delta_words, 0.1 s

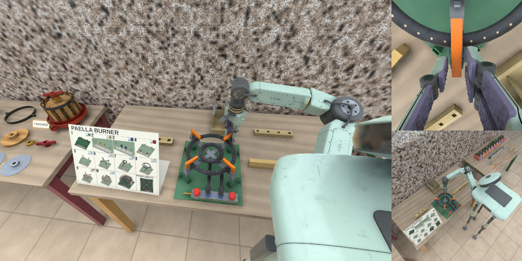R 156 624 581, -1 100 -1, -62 0 79, 22. Base. Camera 785, -2 72 70, 100 3 0

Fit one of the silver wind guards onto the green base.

R up 6 open 5 B500500500
